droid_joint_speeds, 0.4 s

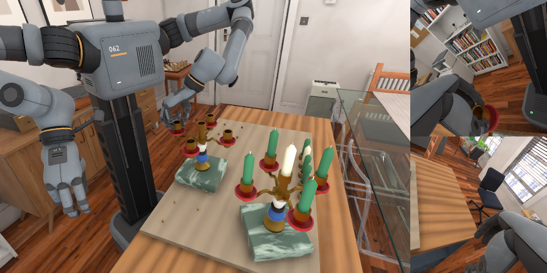R joints 108 122 -123 134 -125 56 -108, 418 -366 180, 0 1 -100, 88 -47 -1, 49, tips 16 14 123, 27 80 125, 6 80 124, -13 40 67. L joints 100 56 -106 111 -38 49 96, 363 -21 215, 2 -1 -100, 60 80 1, 21, tips 18 -29 123, 25 -67 124, 6 -65 124, -13 -40 64. Torso joints 743. Base. Camera 868 -441 567, -57 63 -53, 75 67 -1

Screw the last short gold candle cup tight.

[0.00, 0.00, 0.00, 0.00, 0.00, 0.01, 0.00, 0.48, 0.000, 0.000, 0.000, 0.000, 0.000, 0.000, 0.000, 0.000, 0.000, 0.000, 0.000, 0.000, 0.03, -0.69, 0.14, -0.66, -0.10, 1.25, -1.44, 0.94, -0.002, 0.000, 0.001, 0.000, 0.003, -0.002, 0.000, 0.003, -0.001, 0.000, 0.000, -0.011, 0.000, 0.000, 0.000, 0.000]
